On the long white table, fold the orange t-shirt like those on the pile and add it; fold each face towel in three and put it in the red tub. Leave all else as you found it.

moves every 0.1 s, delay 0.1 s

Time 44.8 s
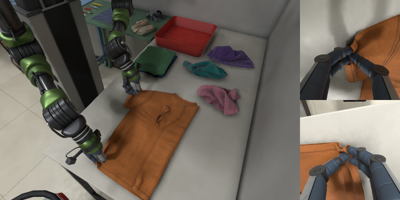C549 R452656320500600499415500552000t500491646i512504647m488505647e384594397 L480656403500600500585500448000t500508646i512496648m488495647e464591498

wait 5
R500500500501500501500 L501498500
R500499500 L503495499501501501500
R501498500502501503500 L504490498502501502500
R501496500502501503500 L506486496502501503500
R502494499502501504500 L507483495502500504500
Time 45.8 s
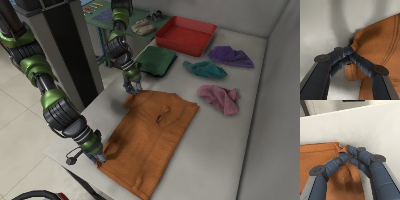C549 R452656320498600501415498552000t500491646i512504647m488505647e385594396 L480654403498600501585502447000t500508646i512496648m488495647e463591498

R503493499503500504500 L509481495502500504500
R504492498503500505500 L511478493503500505500m500510495
R504492498503500506500 L513477492503500505500
R504491497503500506500 L516475490504500506500
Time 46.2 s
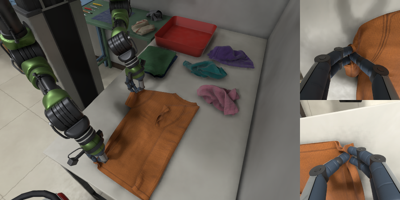C549 R453654319493600504415492553000t500491646i512504647m488505647e387594393 L483648401493600504585508447000t500508646i512496648m488495647e461592494

R505491496503500506500 L519474489504500507500
R506491496504500507500 L521474488504500507500
R507491496504500507500 L522475486504500507500
R507491496504500507500 L524478485504500507500
